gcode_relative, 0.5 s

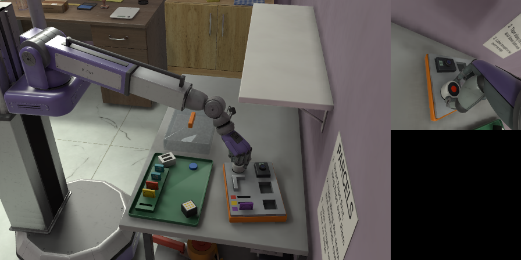R 789 -166 66, 0 0 -100, 84 -55 0, 20, tips 16 17 122, 16 71 123, 7 33 70, -8 28 65, -17 31 57. Base. Camera 768 -1238 997, -10 80 -59, 99 13 0

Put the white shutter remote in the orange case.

G91 G1 X0.4 Y0.1 Z-12.1 A0.0 B0.0 C0.0 S4.1
